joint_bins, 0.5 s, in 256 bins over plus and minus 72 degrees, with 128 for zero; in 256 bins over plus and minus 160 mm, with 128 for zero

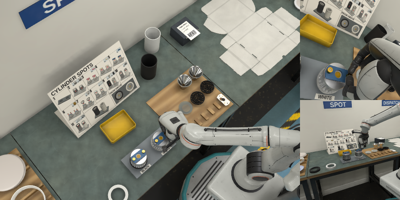R joints -33 -15 126 -55 61 59, 481 161 87, 1 2 -100, 92 -39 0, 0, tips 24 51 154, 26 79 156, 9 64 89, -15 60 79, -31 60 72. Torso joints 325. Base. Camera 214 678 1566, 26 -36 -89, -76 -65 4

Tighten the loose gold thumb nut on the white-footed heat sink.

121 156 99 112 193 172 0 128 128 128 128 128 128 128 128 128 128 128 128 128 128 128 128 128 128 128
